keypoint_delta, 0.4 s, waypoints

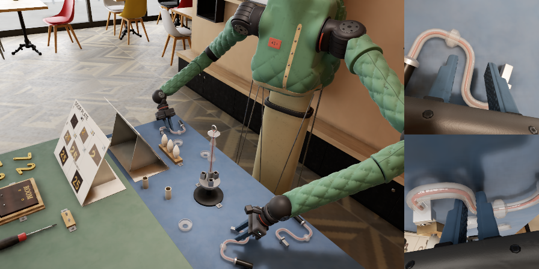R -139 1008 1566, 36 76 -54, 83 0 55, 12. L 190 961 777, -62 78 8, 13 0 99, 34. Base. Camera 1028, 3 55 83, 100 -5 0

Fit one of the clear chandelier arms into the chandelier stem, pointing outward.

R500500500510500507490500493 L503548500495495501496496501 B500500500
